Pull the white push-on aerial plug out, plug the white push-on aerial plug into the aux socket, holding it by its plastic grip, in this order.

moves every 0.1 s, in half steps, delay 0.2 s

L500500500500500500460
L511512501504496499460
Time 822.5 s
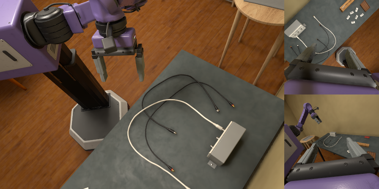C561 R329611282600507500500507400094e219593343 L471610318494592461400497508094e475610406

L529528499508490499460
L554554497515480499484
L577574496518472498500
L591588495518466498500
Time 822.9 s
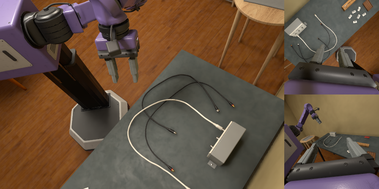C561 R329611282600507500500507400094e218593343 L475614318496594465400497503040e475610407

L596592498516464499500
L598592497513464500500
L598590497510464499500
L597590495506464498500
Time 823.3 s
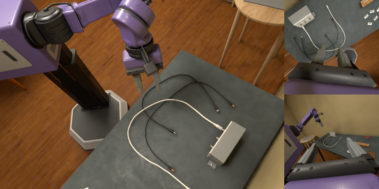C561 R329611282600507500500507400094e218593343 L491630318502597475402498482040e475610407

L597590495503464497500
L597592493499464496500
L599592493496462495500
L597592489491462492500
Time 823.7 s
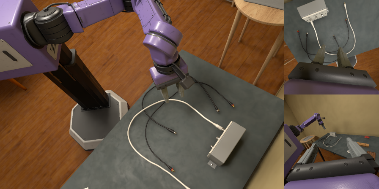C561 R329611282600507500500507400094e219593343 L508646317508598479408499461040e476612405

L597592487489462491500e505514484
L596592483485464488500e506512481
L595592481483464487500
L589588477482466483500
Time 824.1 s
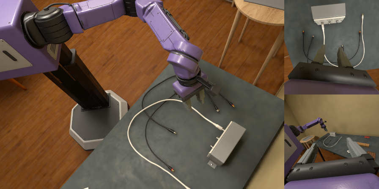C561 R329611282600507500500507400094e218593343 L525662315516596477419500441040e477614402

L580582474482468483500
L563566473484474482500
L545548477485480486500
L526528483490488489500
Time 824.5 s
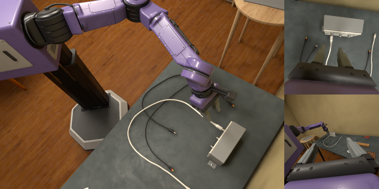C561 R329611282600507500500507400094e218593343 L539677311530592473432500427040e478616396

L511512490494494494500
hold
hold
L500500500
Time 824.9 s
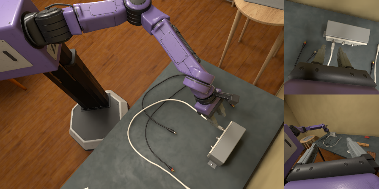C561 R329611282600507500500507400094e219593343 L543681309536589471436500423040e479617395

hold
L501510497
L502526493
L503544489
L504556486500502500500
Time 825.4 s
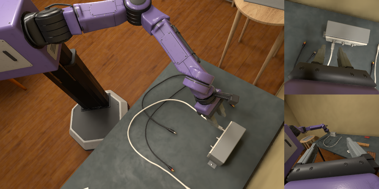C561 R329611282600507500500507400094e219593343 L543682309536589470436500423040e479617394

L506556485
L508548487
L508534491
L506520494
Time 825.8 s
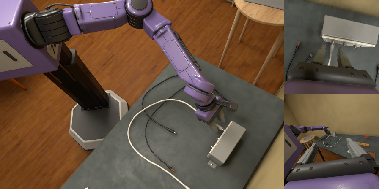C561 R329611282600507500500507400094e218593343 L544692306535589470435500424040e480616389

hold
hold
hold
L500500500500500500460
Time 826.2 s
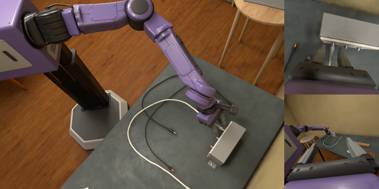C561 R329611282600507500500507400094e219593343 L545695305535589470435500424040e481615386

hold
hold
L500500500
hold
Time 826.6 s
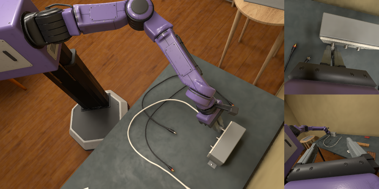C561 R329611282600507500500507400094e219593343 L544695305535589470435500424012e481615386

hold
hold
L498500501
L492500507
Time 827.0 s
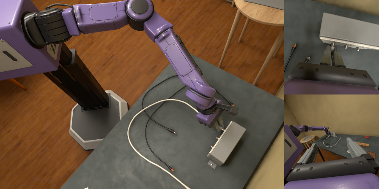C561 R329611282600507500500507400094e219593343 L544695305535589470435500424012e481615386

L485500513
L477500520
L468500525
L462500519
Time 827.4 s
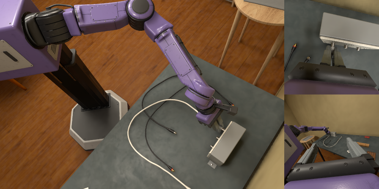C561 R330611281600507500500507400094e218593343 L544695306536588470435500424012e480616389

L466498501
L469502477
L470502461
L475500458
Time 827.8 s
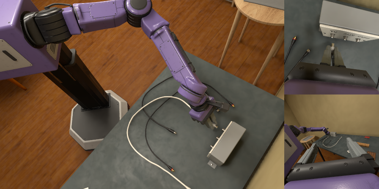C561 R329611282600507500500507400094e218593343 L538695307535589470435500424012e479617392

L486498465
L500498475
L508500485
L510500491
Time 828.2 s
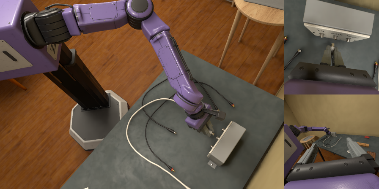C561 R329611282600507500500507400094e219593343 L535695301535589470435500424012e481615387

hold
hold
hold
hold
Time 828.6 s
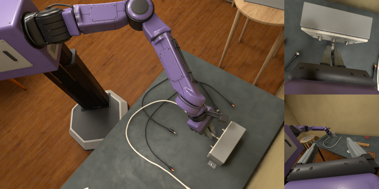C561 R329611282600507500500507400094e219593343 L536695299535589470435500424012e481614385

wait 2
L502498499
L505498496
L508498493
L511500490
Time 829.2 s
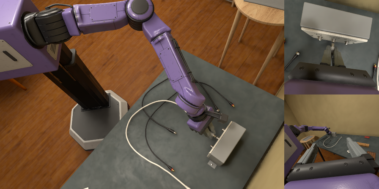C561 R329611282600507500500507400094e219593343 L536695299535589470435500424012e481614385

L513500487
L516500486
L520500483
L522500482
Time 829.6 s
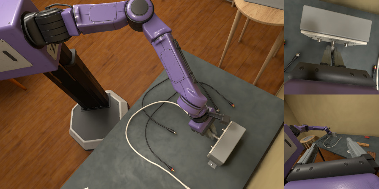C561 R329611282600507500500507400094e219593343 L537695298535589471435500424012e482613382

L520500485
hold
L510500492
L506500498
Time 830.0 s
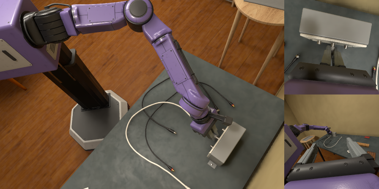C561 R328611282600507500500506400094e219593343 L538695298534590471435500424012e482611379

L501500502
L497500503
L495498504
hold
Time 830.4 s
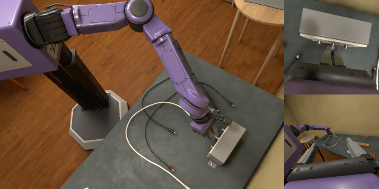C561 R329611282600507500500507400094e219593343 L538695298535589470435500424012e482613382

hold
hold
L496500501500500500528
hold
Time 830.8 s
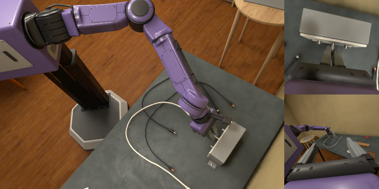C561 R329611281600507500500507400094e218593343 L538695298535589470435500424012e482613382

L498498501
L500498500
L497490503
L488474508
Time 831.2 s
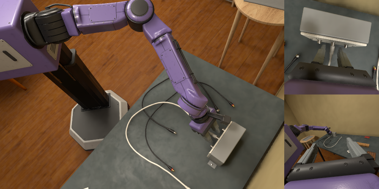C561 R329611282600507500500507400094e219593343 L538694298536589470435500424040e482613382

L473448521
L459428535
L448414547
L445414550500500500540
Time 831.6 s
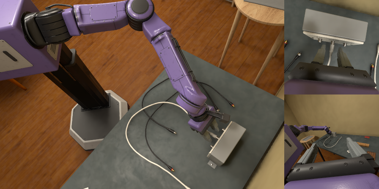C561 R329611281600507500500507400094e219593343 L535689300535589470435500424040e480617391

L450430546501500502540
L459450537503500501540
L476474523503500501521
L489488510
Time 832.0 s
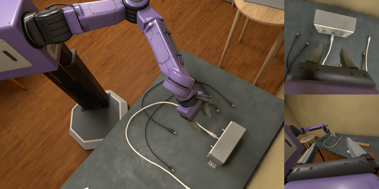C561 R329611282600507500500507400094e219593343 L526675308535588470435500424081e475620403

hold
hold
hold
hold
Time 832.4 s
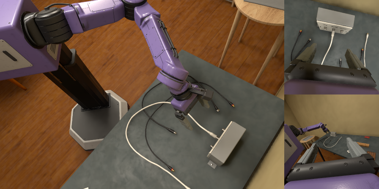C561 R329611282600507500500507400094e219593343 L524673310535589470435500424094e474620405

hold
hold
hold
hold
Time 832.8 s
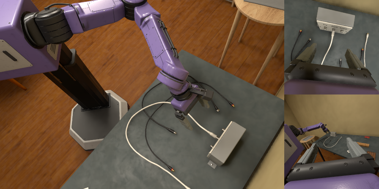C561 R329611282600507500500507400094e219593343 L524673310535589470435500424094e474620405

hold
hold
hold
hold
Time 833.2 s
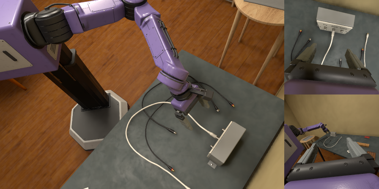C561 R329611282600507500500507400094e219593343 L524673310535589470435500424094e474620405

done
